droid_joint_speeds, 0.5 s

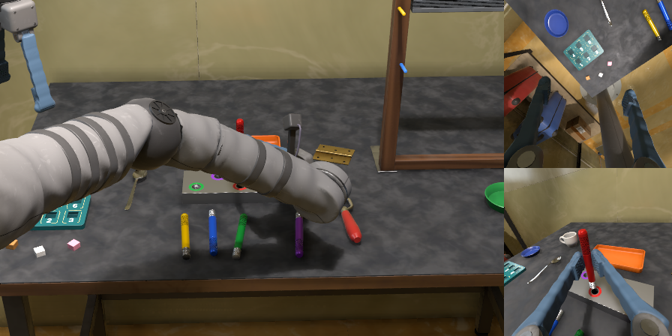R joints 80 1 126 49 109 117 -165, 750 -263 117, 58 80 -16, 81 -59 0, 12. L joints 102 20 -89 89 141 -117 85, 532 37 279, 0 0 -100, -40 -92 0, 124. Camera -467 -793 905, 78 33 -53, 38 -92 -1

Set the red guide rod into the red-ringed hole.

[-0.14, 0.01, -0.17, -0.14, 0.22, -0.04, 0.08, 1.00, 0.00, 0.00, 0.00, 0.00, 0.00, 0.00, 0.00, 0.00]
